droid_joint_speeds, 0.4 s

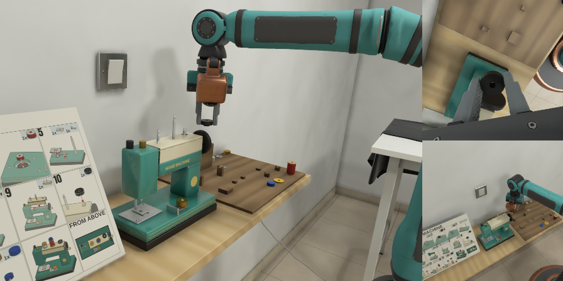R joints -19 -7 100 0 88 -115, 552 168 215, 0 -1 -100, -71 -70 1, 31. Base. Camera -19 846 405, 61 -75 -27, -76 -65 7

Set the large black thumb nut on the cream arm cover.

[-0.26, 0.10, -0.24, -0.01, 0.12, 0.23, 0.83, 0.000, 0.000, 0.000]
